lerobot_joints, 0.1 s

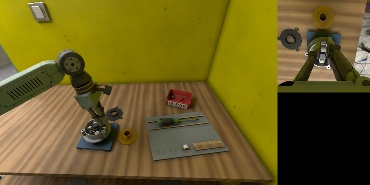R joints -77 99 72 110 69 95 35, 655 116 123, 5 -17 -98, -95 -30 0, 13. Torso joints 607. Base. Camera 359 -165 511, 75 30 -58, 33 -94 -6
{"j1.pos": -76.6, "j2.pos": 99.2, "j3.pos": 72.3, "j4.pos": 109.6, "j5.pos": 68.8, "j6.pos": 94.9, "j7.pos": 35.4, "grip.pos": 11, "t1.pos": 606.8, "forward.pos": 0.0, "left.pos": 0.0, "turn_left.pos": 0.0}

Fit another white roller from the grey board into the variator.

{"j1.pos": -83.1, "j2.pos": 88.5, "j3.pos": 69.4, "j4.pos": 109.1, "j5.pos": 65.3, "j6.pos": 90.2, "j7.pos": 42.4, "grip.pos": 9, "t1.pos": 606.9, "forward.pos": 0.0, "left.pos": 0.0, "turn_left.pos": 0.0}
